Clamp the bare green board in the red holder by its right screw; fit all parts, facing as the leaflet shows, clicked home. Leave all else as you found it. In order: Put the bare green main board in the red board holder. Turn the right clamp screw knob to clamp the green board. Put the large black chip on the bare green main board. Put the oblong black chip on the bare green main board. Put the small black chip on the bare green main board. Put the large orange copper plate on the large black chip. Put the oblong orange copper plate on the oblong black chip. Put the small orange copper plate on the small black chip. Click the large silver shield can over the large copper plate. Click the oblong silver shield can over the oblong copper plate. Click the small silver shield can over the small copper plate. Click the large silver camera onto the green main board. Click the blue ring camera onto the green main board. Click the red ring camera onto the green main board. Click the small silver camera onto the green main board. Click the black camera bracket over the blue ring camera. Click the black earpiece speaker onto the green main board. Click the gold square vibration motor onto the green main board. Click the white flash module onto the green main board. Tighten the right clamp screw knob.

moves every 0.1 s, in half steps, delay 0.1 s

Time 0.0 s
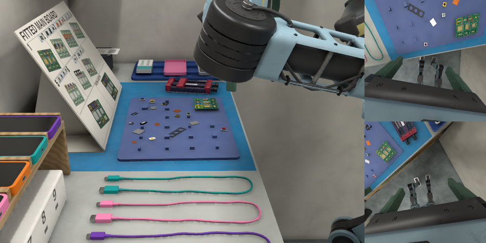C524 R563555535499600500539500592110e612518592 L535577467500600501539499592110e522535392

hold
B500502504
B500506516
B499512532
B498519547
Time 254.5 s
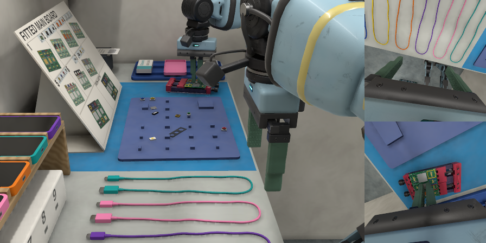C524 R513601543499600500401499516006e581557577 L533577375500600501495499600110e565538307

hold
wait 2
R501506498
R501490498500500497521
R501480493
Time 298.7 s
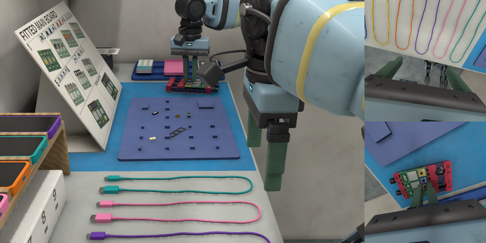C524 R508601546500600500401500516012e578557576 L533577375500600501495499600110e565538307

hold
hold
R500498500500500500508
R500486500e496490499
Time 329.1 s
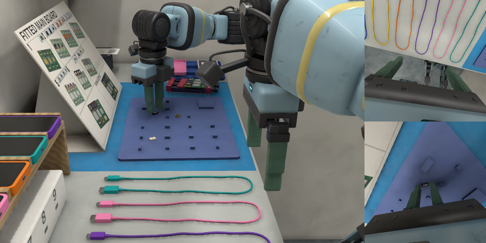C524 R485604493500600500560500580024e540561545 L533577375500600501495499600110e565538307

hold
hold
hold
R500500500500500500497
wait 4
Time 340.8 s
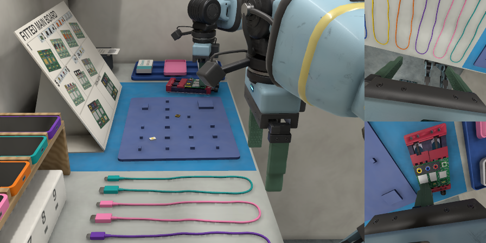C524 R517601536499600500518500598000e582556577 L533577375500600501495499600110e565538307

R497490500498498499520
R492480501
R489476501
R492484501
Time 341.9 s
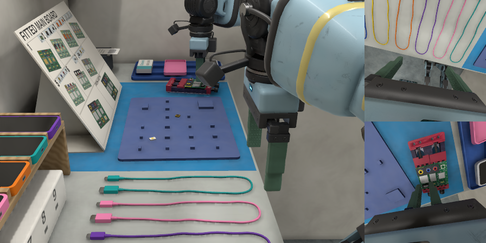C524 R515597536500600500517500599020e580556577 L533577375500600501495499600110e565538307

R474498430500510500500
R462498400502512501500
R456498388502514501500e404508444
R456498385500514500500e406502438
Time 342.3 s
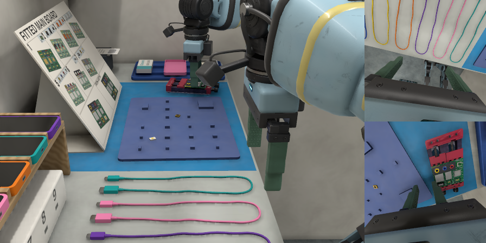C524 R510597523500600500522500597034e569558572 L533577375500600501495499600110e565538307

R457498387500514500500
R461498398500512500500
R469500414500510500500
R477508438499506502500
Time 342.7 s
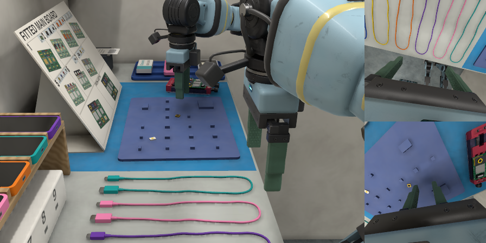C524 R501596499500600500532500595034e550559557 L533577375500600501495499600110e565538307

R486516460499504502500
R494512482
hold
R500500500
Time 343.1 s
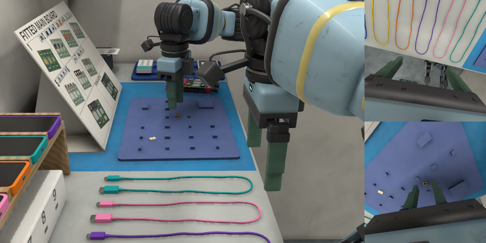C524 R498598490500600500536500593034e543560550 L533577375500600501495499600110e565538307

hold
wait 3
R504518498502502501482
R509534495
R508536496500502500500
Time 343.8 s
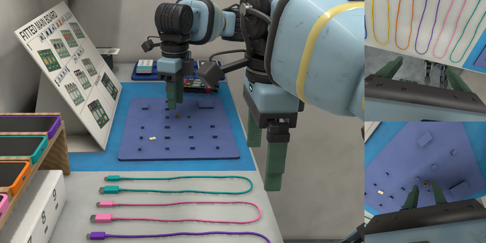C524 R498600489500600500536500593033e544561550 L533577375500600501495499600110e565538307

R503524500
R500514500
hold
hold
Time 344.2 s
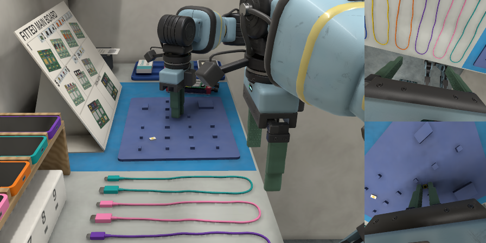C524 R499605489500600500537500593016e544563551 L533577375500600501495499600110e565538307

hold
R501500498500500500497
hold
R500500500
R500500500500500500497
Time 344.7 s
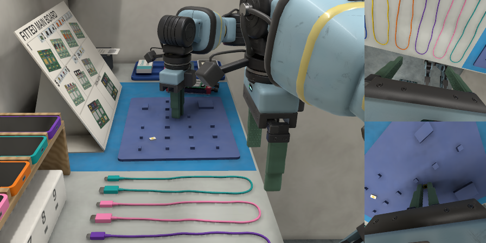C524 R499606489500600500537500593013e544564551 L533577375500600501495499600110e565538307

hold
R500500500500500500497
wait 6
R500496500
R500492500
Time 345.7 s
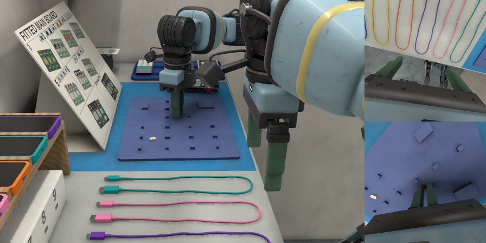C524 R499606489500600500537500593010e544564551 L533577375500600501495499600110e565538307

R500488500
R500486500
R500490500
hold
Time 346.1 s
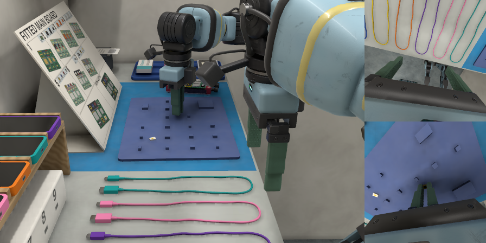C524 R499603489500600500537500593010e544563550 L533577375500600501495499600110e565538307

hold
R505478519e508482512
R513462544500498500500
R527468575500492500500
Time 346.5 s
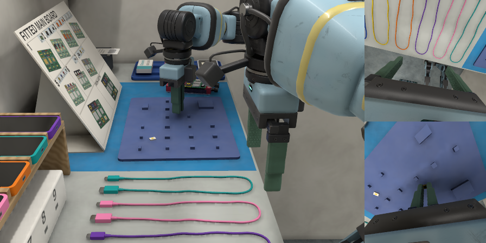C524 R500601490500600500537500593010e545561552 L533577375500600501495499600110e565538307

R537488601500488497500
R541498612500486497500
R541498615500486500500
R539498611500486500500
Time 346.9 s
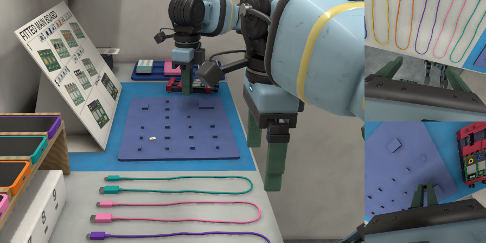C524 R507597510500600500530500595010e559559565 L533577375500600501495499600110e565538307

R539498605500486500500
R535500594500488500500
R529502579501492498500
R519510559501494498500
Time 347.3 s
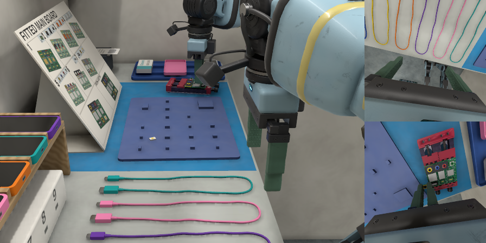C524 R515597533499600500520500598010e578557576 L533577375500600501495499600110e565538307

R513516538
R506512518
R502504504500500500500
R500500500
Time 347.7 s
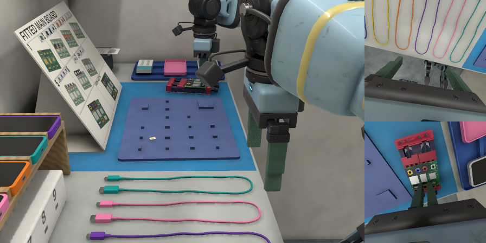C524 R518599542500600500517500599010e585556579 L533577375500600501495499600110e565538307

R500500500
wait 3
R500502500
R500504500
R500506500
R500506500
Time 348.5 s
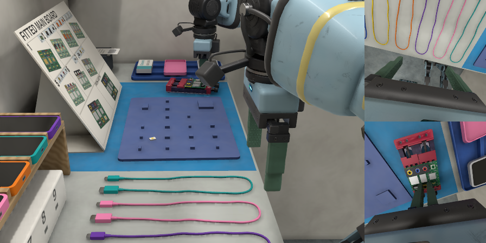C524 R518599542500600500517500599010e585556579 L533577375500600501495499600110e565538307

R500506500
hold
hold
hold
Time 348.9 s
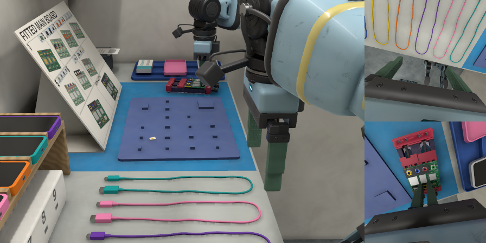C524 R518601542500600500517500599010e585556579 L533577375500600501495499600110e565538307

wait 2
R500502500500498500505
hold
R500500500500500500500
R500500500
hold
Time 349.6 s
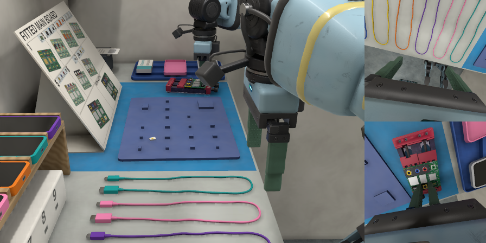C524 R518601542500600500517500599015e585556579 L533577375500600501495499600110e565538307

hold
R500498500500500500508
R500488500
R500480500
R500484500
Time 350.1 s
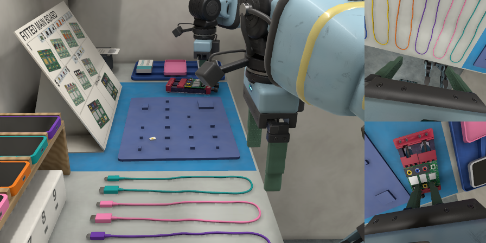C524 R518600542500600500517500599023e585556579 L533577375500600501495499600110e565538307

hold
hold
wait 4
R500500500500500500477
hold
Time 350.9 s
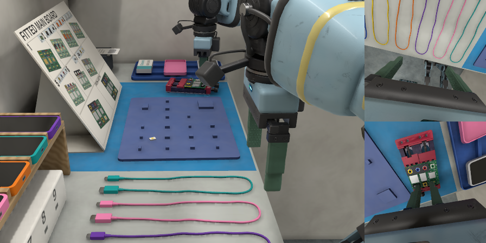C524 R518598542500600500517500599023e585556579 L533577375500600501495499600110e565538307

hold
hold
hold
hold
R500504500
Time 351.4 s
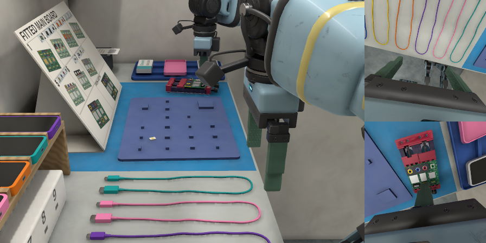C524 R518598542500600500517500599000e585556579 L533577375500600501495499600110e565538307

R500510500
R500514500
R500512500
R500510500
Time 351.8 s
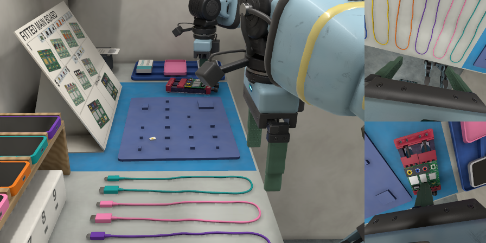C524 R518600542500600500517500599000e585556579 L533577375500600501495499600110e565538307

R500510500
R500512500
R500520500
R500522500
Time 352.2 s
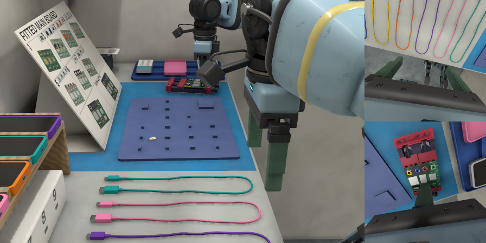C524 R518601542499600500517500599000e585556579 L533577375500600501495499600110e565538307

R500522500
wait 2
R499506502
R497490500500500497520
R492480501
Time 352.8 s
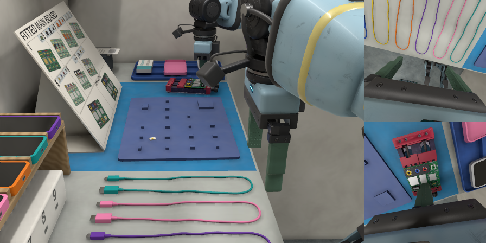C524 R518601542500600500517500599000e585556579 L533577375500600501495499600110e565538307

R489476501
R492484501
hold
hold
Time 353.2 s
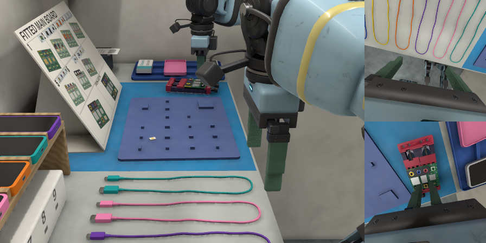C524 R516597542500600500517500599020e583556578 L533577375500600501495499600110e565538307

hold
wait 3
R489500468500494500513e479498494
R476500434500486500500e448500482
R464500410500482500500
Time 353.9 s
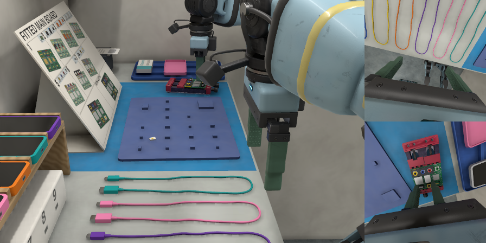C524 R515597538500600500513500599033e581556577 L533577376500600501495499600110e565538307

R462500400500480500500
R460498394499478502500
R460498394499478502500
R460498394500480500500
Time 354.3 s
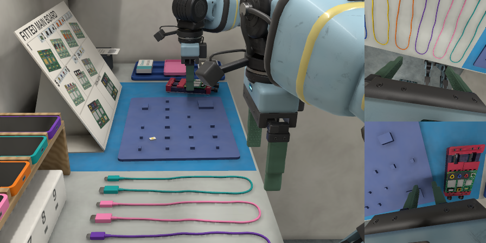C524 R506597516500600500498500600033e564558569 L533577375500600501495499600110e565538307

R460500394500480500500
R461500395500478500500e425498425
R461500395500478500500e433494424
R461498395499478502500
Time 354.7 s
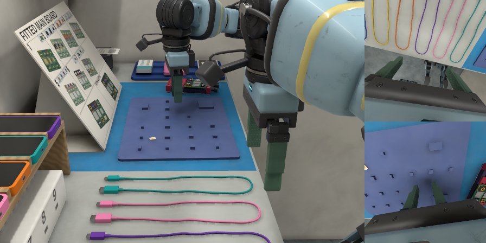C524 R498596493500600500482500598033e547559554 L533577375500600501495499600110e565538307

R461500395499480502500
R461500398499480502500
R463500402500480500500
R469500414500482500500
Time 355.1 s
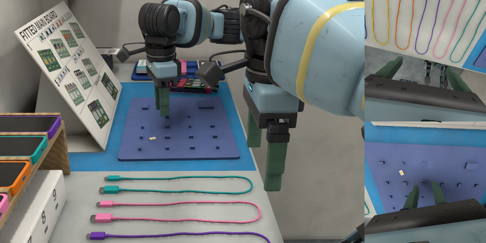C524 R490596470500600500467500594033e534559535 L533577375500600501495499600110e565538307

R472502429499486502500
R480510448499492502500e485494452
R486516466499496502500
R494510485
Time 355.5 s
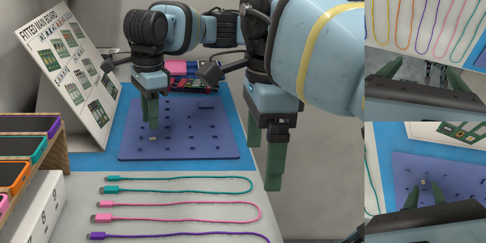C524 R485598456500600500459500591033e528558519 L533577375500600501495499600110e565538307

R498502496
R500500500
hold
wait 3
R506518502500502500482
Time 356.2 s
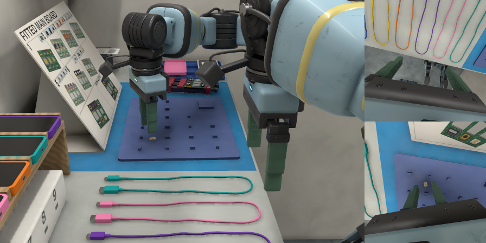C524 R484599455500600500459500591033e528558518 L533577375500600501495499600110e565538307

R510534503
R509536505500502500500
R504524501
R503514500
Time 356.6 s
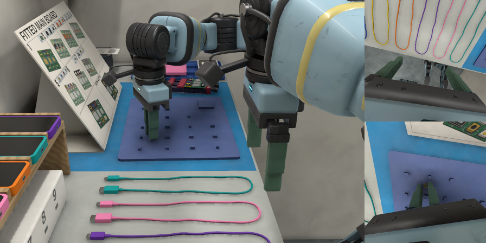C524 R486604456500600499460500592015e528561519 L533577375500600501495499600110e565538307

hold
hold
hold
R499500502500500500497
hold
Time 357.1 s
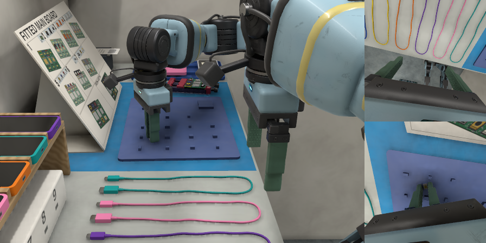C524 R486606456500600499460500592015e528562520 L533577375500600501495499600110e565538307

R500500500500500500497
hold
hold
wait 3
R500496500
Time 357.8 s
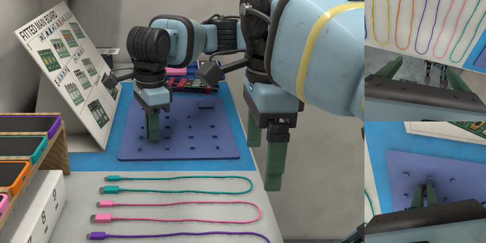C524 R486606456500600499460500592010e529562520 L533577375500600501495499600110e565538307

R500494500
R498488499
R500486500
R500488500
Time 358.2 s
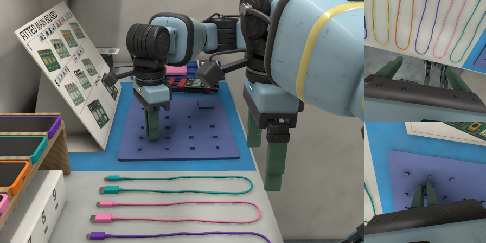C524 R486604456500600499460500592010e528561520 L533577375500600501495499600110e565538307

hold
hold
hold
R508482522501498498500
R518464548501494498500
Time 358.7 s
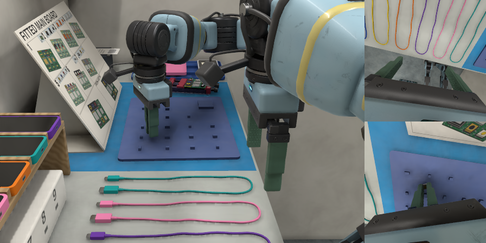C524 R486603456500600499460500592010e528561519 L533577375500600501495499600110e565538307

R529468579500482500500
R537486601500468500500e541492599
R541498615500462500500
R541498615498462499500
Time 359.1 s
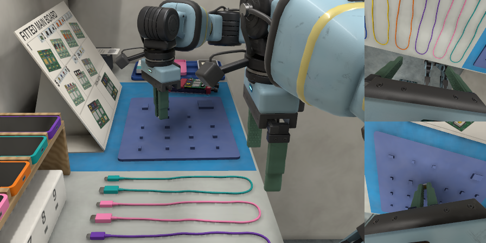C524 R491597471500600500448500585010e534559534 L533577375500600501495499600110e565538307

R543500613500462497500
R543500616501462498500
R543500613501462498500
R543498613498462499500
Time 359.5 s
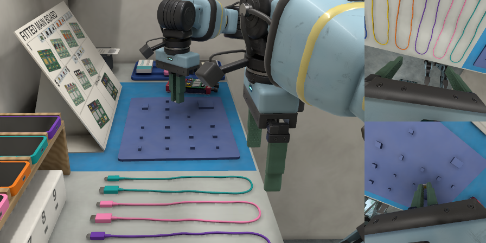C524 R499597493500600500428500570010e548559555 L533577375500600501495499600110e565538307

R541500615498462499500e590490570
R541500615501462498500e589484561
R541500612501462498500e591484552
R540500606498464499500
